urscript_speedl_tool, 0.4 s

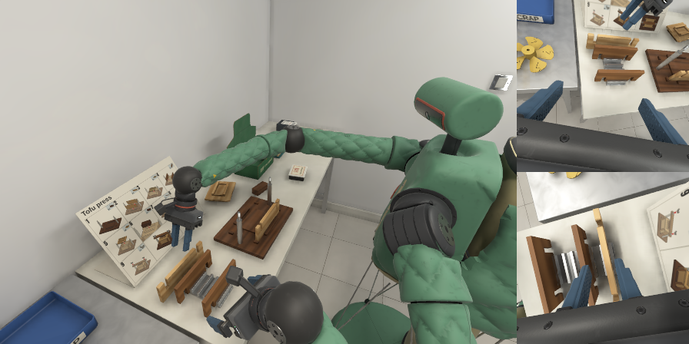R -246 603 590, -16 93 -34, -90 1 44, 34. L -54 521 347, -52 67 54, 67 -8 74, 110. Base. Camera 753, 0 50 87, 100 0 0

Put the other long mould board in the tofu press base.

speedl(in_tool([0.006, 0.011, 0.050, 0.00, 0.00, 0.00]), a=5) # right
rq_move(175) # right
speedl(in_tool([0.000, 0.001, 0.000, 0.00, 0.00, 0.00]), a=5) # left
rq_move(0) # left
set_base([0.000, 0.000, 0.000])
